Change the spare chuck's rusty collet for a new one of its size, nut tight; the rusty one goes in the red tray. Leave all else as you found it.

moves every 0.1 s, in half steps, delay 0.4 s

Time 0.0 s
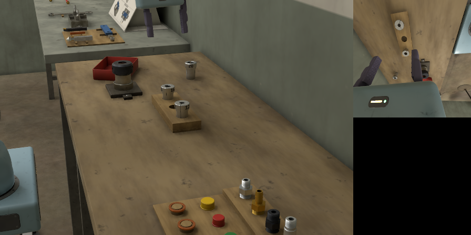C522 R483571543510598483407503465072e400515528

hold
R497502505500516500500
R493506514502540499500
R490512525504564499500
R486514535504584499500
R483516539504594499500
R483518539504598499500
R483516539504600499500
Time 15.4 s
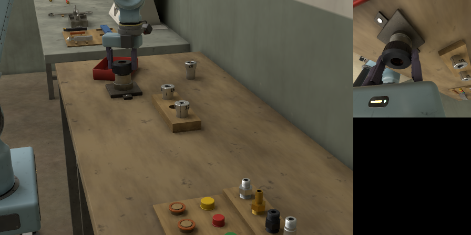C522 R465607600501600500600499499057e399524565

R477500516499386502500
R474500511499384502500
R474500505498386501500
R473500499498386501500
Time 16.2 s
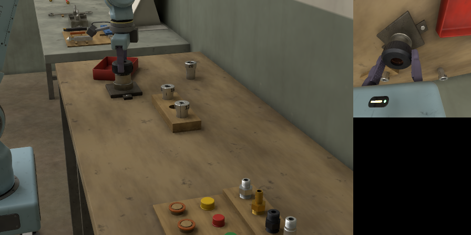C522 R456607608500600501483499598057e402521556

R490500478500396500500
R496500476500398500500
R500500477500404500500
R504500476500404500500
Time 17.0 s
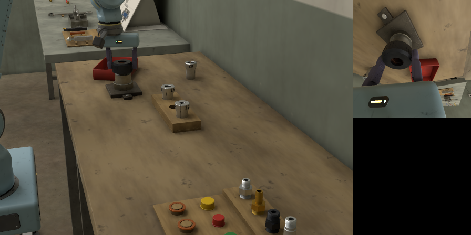C522 R450607599500600500401500483057e401518545

R522500488498406501500
R523500492498408501500
R524500496498408501500
R523500500498412501500
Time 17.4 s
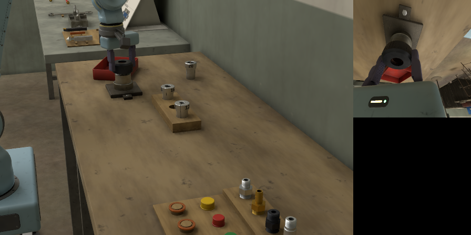C522 R453607595500600501436501423057e402517543

R522500505498416501500
R516500504498446501500
R507500502498480501500
hold
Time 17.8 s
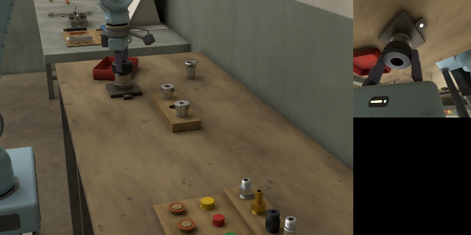C522 R458607593500600501502501400057e406518542

hold
R502500499498500501515
hold
R503500497
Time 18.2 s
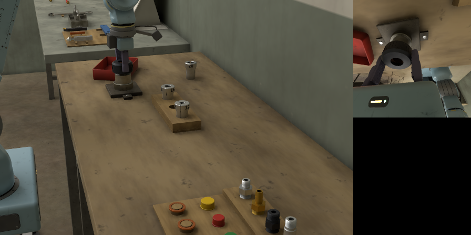C522 R460607594500600501535501406057e408519542

R500502494499508498500
R490502492499542498500
R478500493500580500500
R472498497500594500500
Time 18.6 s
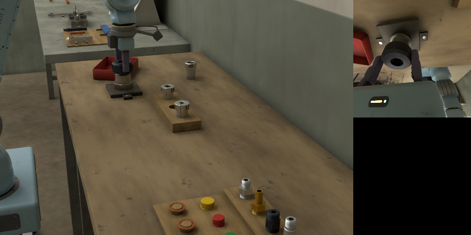C522 R460607594500600500535500406072e409519542

R472500503500594500500
R473500509500594500500
R476500512499594498500
R480498518499592498500
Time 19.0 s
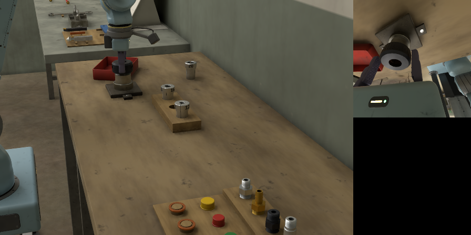C522 R457607592500600500487500401072e405518541

R483500521500592500500
R488500524500592500500
R491500527500594500500
R497500528499596498500
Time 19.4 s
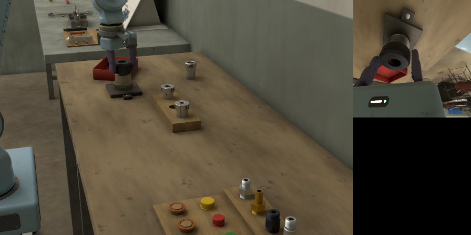C522 R451607595500600500425500434072e402517542

R501500529499596498500
R506500530500598500500
R511502526500600500500
R517500525499602498500
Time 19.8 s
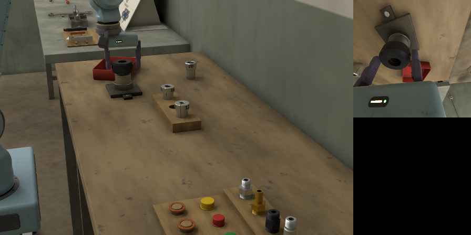C522 R449607601500600500400500499072e401518546

R522500521500604500500
R527500518502606499500
R530500511499606498500
R531500506500610500500e500510531
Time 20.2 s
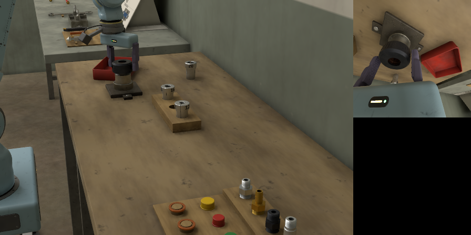C522 R451607606500600500427500568072e402520551

R532500498500614500500
R531500492500614500500
R531500484500616500500
R527500478499616498500
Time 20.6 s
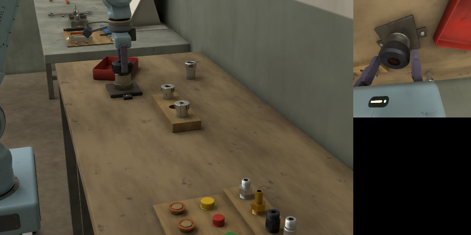C522 R458607609500600500502500600072e404522558

R518500473499614498500
R512500468500616500500
R505500466500616500500
R499500465500614500500
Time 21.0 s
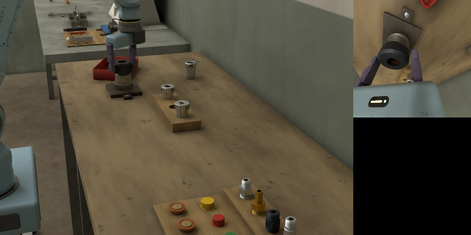C522 R465607606500600500578500562072e403524562

R491500467500614500500
R486500471500612500500e467498509
R479500476499606498500e465498509
R475502482499604498500
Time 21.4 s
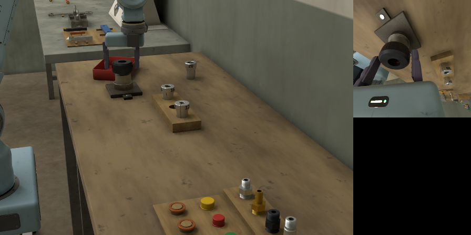C522 R466607599500600500598500479072e400523563

R478500487500584500500
R482500496500564500500
R486500502500552500500
R486502502498550501500e473512530
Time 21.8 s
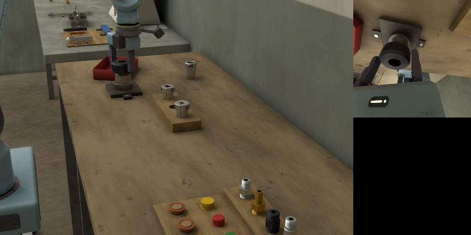C522 R462607593500600500551500414072e393522564

R485502500498544501500e464522551
R490500503500524500500e473518538
R498498501e489508515
hold
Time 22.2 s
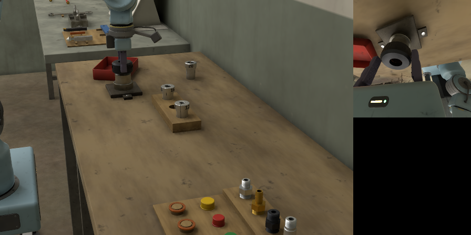C522 R459607593500600500508500400072e388524568

hold
R501500502500500500460
R503500505500492500460e500506508
R512500505500450500460e517498494
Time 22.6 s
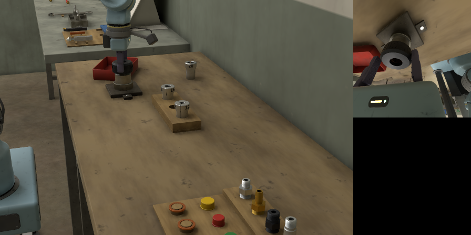C522 R457607593500600500497500400072e384526573

R522500507500406500460
R526500512500388500490
R525500518502384499490
R521500524502380501490
R515500527501382502500
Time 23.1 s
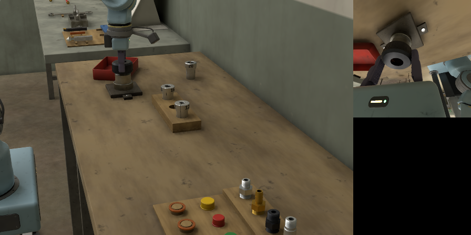C522 R459607593500600500523500403057e388525571

R510500529501384502500
R504500530501382502500
R497500530501384502500
R491500529501384502500
